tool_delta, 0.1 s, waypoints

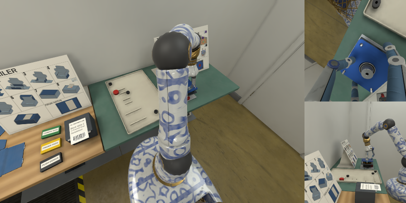R 208 518 489, 10 97 -24, -44 26 86, 99, tips 0 -8 146, 71 41 147, -72 40 146. Base. Camera 613, 0 80 60, 100 0 0

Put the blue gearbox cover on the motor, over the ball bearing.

R500496483500500500499t500500501i501500500m500500500 B500500500
